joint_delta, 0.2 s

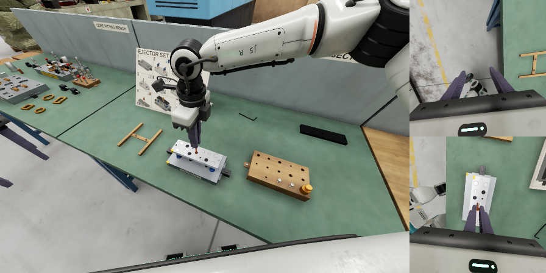R joints 112 12 -110 92 -68 75 14, 440 -13 133, 0 0 -100, 86 -51 0, 9. L joints 85 83 -70 108 94 -104 85, 376 441 171, 0 0 -100, 87 -50 0, 72. Torso joints 329. Base. Head -7 49. Camera 147 -9 495, 65 -8 -75, -12 -99 0

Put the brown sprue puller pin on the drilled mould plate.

R482498488504482481507491 B500500500
